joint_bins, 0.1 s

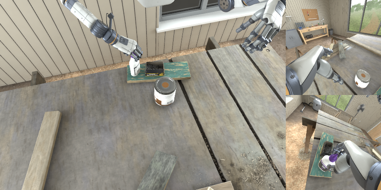R joints 25 84 -56 119 111 -40 -51, 292 -191 884, -13 14 -98, 42 91 8, 45, tips 15 17 125, 21 77 125, 4 77 126, -12 73 121, -28 77 109. L joints 56 19 7 76 61 -96 -3, 560 164 1131, -2 -61 -79, -90 36 -25, 96, tips 15 12 123, 21 -106 124, 4 -106 125, -13 -107 122, -28 -104 102. Torso joints 611. Camera 982 -259 1572, -53 8 -84, 22 97 -5

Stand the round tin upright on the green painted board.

128 128 128 128 128 128 128 136 128 128 128 128 125 129 128 128 128 128 128 128 128 129 128 128 128 128 128 128 128 128 255 128 128 128 128 128 128 128 128 128 128 128 128 128 128 128 128
